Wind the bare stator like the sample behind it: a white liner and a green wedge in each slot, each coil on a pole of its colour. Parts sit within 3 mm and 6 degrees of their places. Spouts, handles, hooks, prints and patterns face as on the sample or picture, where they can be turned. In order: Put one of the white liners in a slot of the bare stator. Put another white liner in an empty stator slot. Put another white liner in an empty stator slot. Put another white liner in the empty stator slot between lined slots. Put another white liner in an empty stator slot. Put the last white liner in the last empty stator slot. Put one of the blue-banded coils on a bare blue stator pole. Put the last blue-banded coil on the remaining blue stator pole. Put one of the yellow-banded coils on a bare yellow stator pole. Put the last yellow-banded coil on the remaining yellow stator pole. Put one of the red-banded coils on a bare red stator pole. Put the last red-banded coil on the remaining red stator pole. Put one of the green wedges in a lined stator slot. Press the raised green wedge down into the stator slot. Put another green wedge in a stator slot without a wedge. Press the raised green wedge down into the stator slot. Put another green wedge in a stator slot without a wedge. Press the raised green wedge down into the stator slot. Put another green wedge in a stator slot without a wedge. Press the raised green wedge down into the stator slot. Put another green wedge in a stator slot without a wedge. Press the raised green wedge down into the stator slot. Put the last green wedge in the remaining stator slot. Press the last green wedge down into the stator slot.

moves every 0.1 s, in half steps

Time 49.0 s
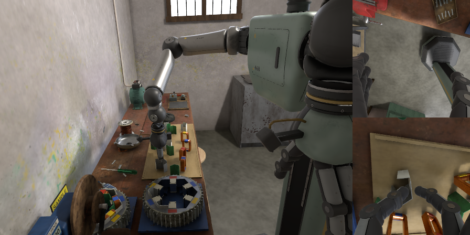C522 R475646482498599511479488597008t500487645i523603629m500513646r477603629e496527527 L547562316500600500483500599126t500576645i523426647m500426647r477426647e616459320

Rt500506500m500496500
Rt500506500m500496500
Rm500495500
Rm500495500
Rt500503498i500499501m500495498r500499501
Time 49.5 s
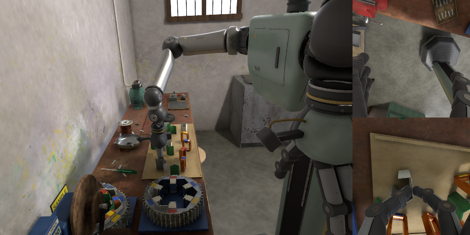C522 R475646482498599511479488597000t500493646i523603629m500509647r477603629e496527527 L547562316500600500483500599126t500576645i523426647m500426647r477426647e616459320

Rt500508496i500497503m500489494r500497503
Rt500512493i500494505m500482490r500494505
Rt500512493i500494505r500494505
Rt500513494i500494505m500482491r500494505
R503492500t500512494i500494505r500494505
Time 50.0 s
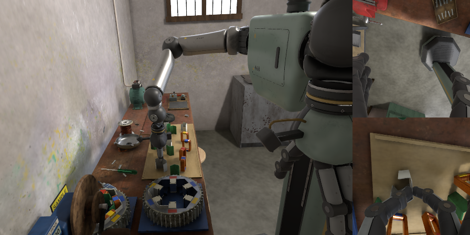C522 R475646482498599511479488597000t500494644i523597634m500507646r477597634e496527527 L547562316500600500483500599126t500576645i523426647m500426647r477426647e616459320

R503482500i500493505r500493505
R501470502i500493505r500493505
R501458502i500493504r500493504
R501444502i500493504r500493504
R503434498
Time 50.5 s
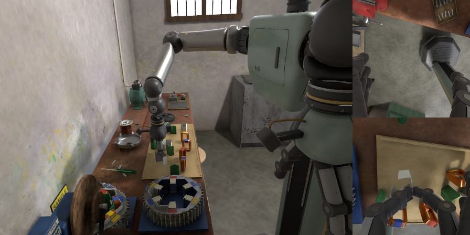C522 R475637482498599511479488597000t500494644i523586641m500507646r477586641e496521530 L547562316500600500483500599126t500576645i523426647m500426647r477426647e616459320

R511426485503504500500i500494503r500494503
R522424465506508498500
R535442438508508497500i500495502r500495502
R546464420509510496500i500496502r500496502e471470405
R550484412510510493500e472468385
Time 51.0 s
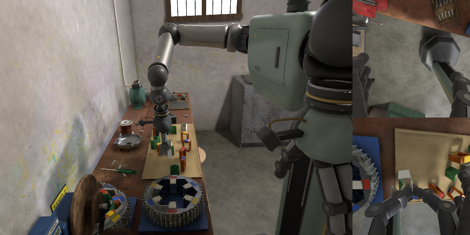C522 R482620470500599517485484598000t500494644i523580644m500507646r477580644e493512519 L547562316500600500483500599126t500576645i523426647m500426647r477426647e616459320

R549494411508510494500e480472376
R550500412508510494500e487492386
R550502418507510495500e497498392
R543508430505510497500e503496402
R535514443505508497500
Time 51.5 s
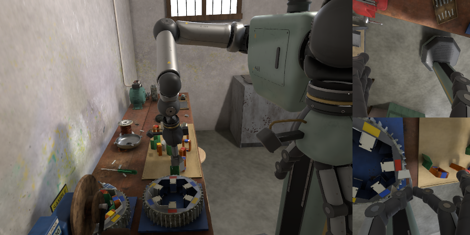C522 R495621447507597524494476597000t500494644i523578645m500507646r477578645e490508489 L547562316500600500483500599126t500576645i523426647m500426647r477426647e616459320

R527522459505506497500
R517528473503504498500
R509524489
R502516499
R502508503
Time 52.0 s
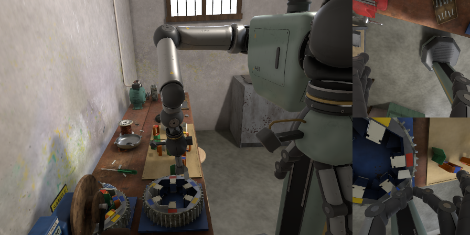C522 R499627440509596527496474596000t500494644i523578645m500507646r477578645e491513480 L547562316500600500483500599126t500576645i523426647m500426647r477426647e616459320

R502502503
hold
hold
R501508502
R501516502503500500500
R501516502
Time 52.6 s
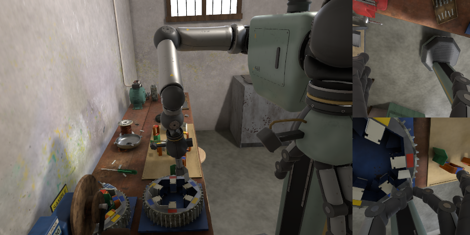C522 R499629440509596527496473596000t500494644i523578645m500507646r477578645e491515478 L547562316500600500483500599126t500576645i523426647m500426647r477426647e616459320

R503510500
R502504499497500502500
R499500498493500505500
R498500501486500508500
R503502508478500511500
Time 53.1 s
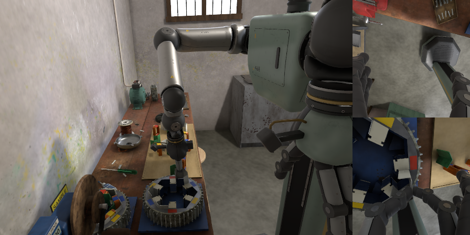C522 R499631439507597524497476597000t500494644i523578645m500507646r477578645e491516481 L547562316500600500483500599126t500576645i523426647m500426647r477426647e616459320

R507502513475500513500
R509502513476500515500
R507506510484500509500
R503510505
hold
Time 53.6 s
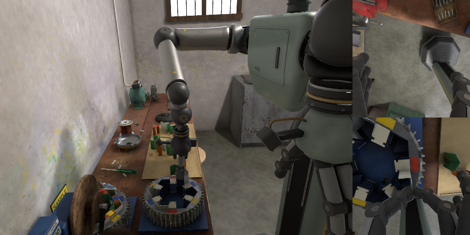C522 R500632441497600507498493600000t500495644i523578645m500507646r477578645e489516494 L547562316500600500483500599126t500576645i523426647m500426647r477426647e616459320

R503502500
hold
hold
R502510503497502502500
R503520505493504505500
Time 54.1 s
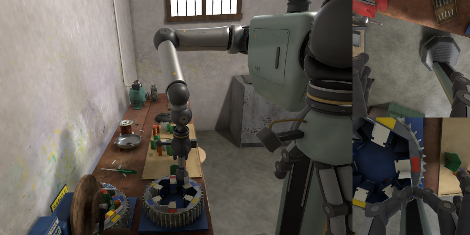C522 R500634441497600506499494600000t500495644i523578645m500507646r477578645e489517494 L547562316500600500483500599126t500576645i523426647m500426647r477426647e616459320

R504528502
R501530502500500500500
R501528502
R503522500
R503516500
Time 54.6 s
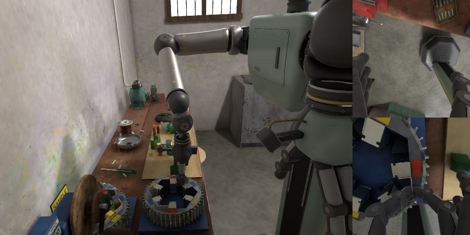C522 R500641441496600505500495600000t500495644i523578645m500507646r477578645e489522494 L547562316500600500483500599126t500576645i523426647m500426647r477426647e616459320

R501510502t500511495m500481490
hold
R502504503
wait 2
R501502502t500506498m500490496
Rt500499500m500499500
R501500502m500501500
Rt500499500
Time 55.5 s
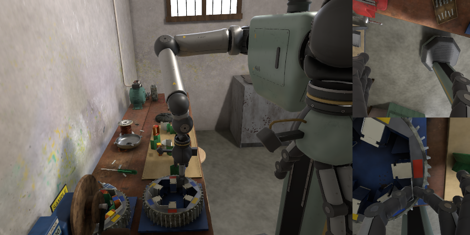C522 R500642441496600505500495600000t500493645i523578645m500509646r477578645e489523493 L547562316500600500483500599126t500576645i523426647m500426647r477426647e616459320

Rt500499500
R502496503t500499500m500501500
R502488503t500494500i500502499m500505500r500502499
R501476504t500489499i500513493m500509500r500513493
R498458511t500491500i500518489m500507500r500518489
R496446522500502500500i500518488m500504500r500518488e501456522
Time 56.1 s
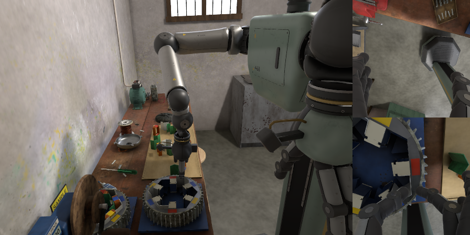C522 R500637442496600505500495600013t500485644i523588640m500516646r477588640e489519495 L547562316500600500483500599126t500576645i523426647m500426647r477426647e616459320

R492448550502504499500i500513491m500500501r500513491
R485460579502506499500i500508493r500508493
R484476598502506499500i500505496r500505496
R481488604503506498500e520504604
R482496606503508498500e527514606
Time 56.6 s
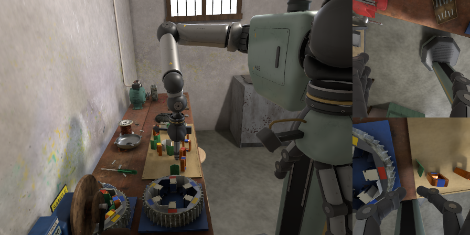C522 R496628460497600506504494600016t500483645i523601630m500516647r477601630e492512517 L547562316500600500483500599126t500576645i523426647m500426647r477426647e616459320

R482500606503508498500e535522608
R480498606502506499500e542516600
R481500607502506499500
R482498606503506498500e550510584
R481498604504506499500e552516576
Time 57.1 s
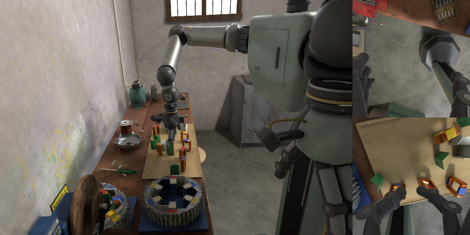C522 R491628488499600508511492599015t500483645i523602629m500516647r477602629e505515545 L547562316500600500483500599126t500576645i523426647m500426647r477426647e617459320

R481500604504508499500
R480500603502508499500
R482504602502506499500
R483510596502506499500
R485520582503506498500e534520530 Le496500498
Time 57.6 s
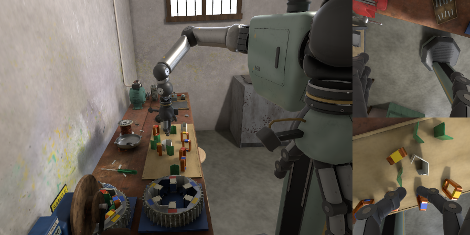C522 R484629519502599510518490598015t500483645i523602629m500516647r477602629e519517561 L547562316500600500483500599126t500576645i523426647m500426647r477426647e616459320

R490530566e519520516
R495538541503504500500e504518502
R497540520e498524497
R499530506e498524497
R501520502e498518497
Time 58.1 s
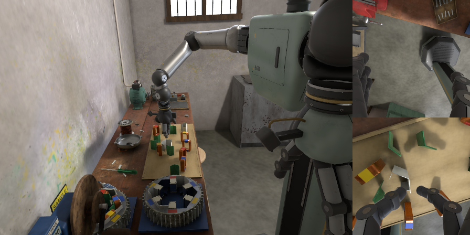C522 R482638529503599512520488597015t500483645i523602629m500516647r477602629e522523563 L547562316500600500483500599126t500576645i523426647m500426647r477426647e616459320

R502508499
hold
hold
R503500500
R503502500
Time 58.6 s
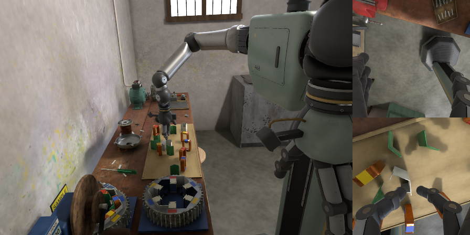C522 R482640529502599512520488597015t500483645i523602629m500516647r477602629e522524563 L547562316500600500483500599126t500576645i523426647m500426647r477426647e616459320

R503514500500498500500
R503526500500496500500
R501526502500496500500
R501520502
R503510500
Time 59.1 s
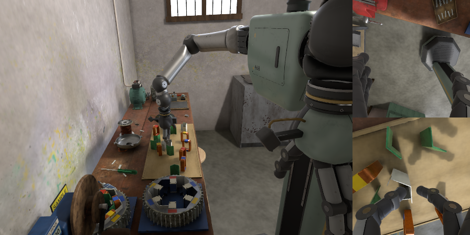C522 R482646529502599512518488598015t500483645i523602629m500516647r477602629e520527562 L547562316500600500483500599126t500576645i523426647m500426647r477426647e616459320

hold
hold
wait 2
R500500500t500503500m500496500
Rt500505500m500494500
hold
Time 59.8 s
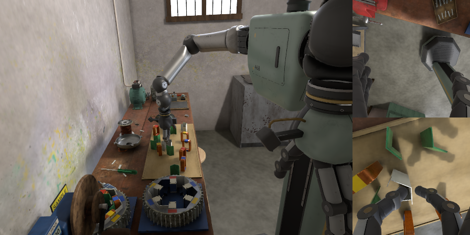C522 R482646529502599512518488598009t500485645i523602629m500512647r477602629e520527562 L547562316500600500483500599126t500576645i523426647m500426647r477426647e616459320

R503498500t500505500m500494499
Rt500505500m500494500
Rt500505500m500495500
Rt500505500m500495500
Rt500501500m500498499
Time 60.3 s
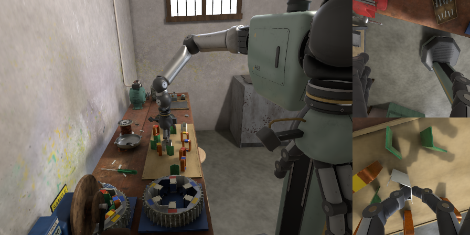C522 R482646529502599512518488598000t500491645i523602629m500507647r477602629e520527562 L547562316500600500483500599126t500576645i523426647m500426647r477426647e616459320

Rt500504498i500498501m500491496r500498501
Rt500508496i500495504m500485492r500495504
Rt500512494i500494505m500481490r500494505
Ri500494505r500494505
Rt500512494i500494505r500494505
